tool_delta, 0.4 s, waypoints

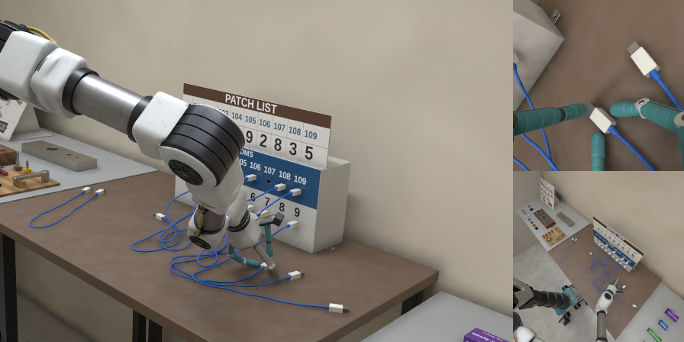R 65 628 1431, 35 71 61, -35 71 -62, 30, tips 0 -21 199, 19 10 199, -19 10 199. Base. Camera 646, 2 28 96, 100 -7 0

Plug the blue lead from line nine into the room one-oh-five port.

R500501501500499499488t500508500i492496500m507497500 B499500500
